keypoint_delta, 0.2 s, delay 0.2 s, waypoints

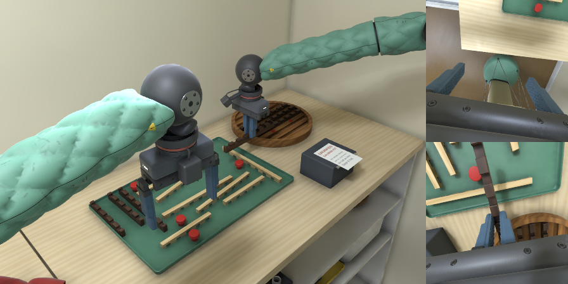R 89 680 1107, 0 100 -1, -68 0 74, 11. L -70 471 537, 0 100 0, 81 0 59, 110. Camera 769, -2 54 84, 100 4 0

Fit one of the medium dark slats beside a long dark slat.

R585501587494501510510501494 L501500501
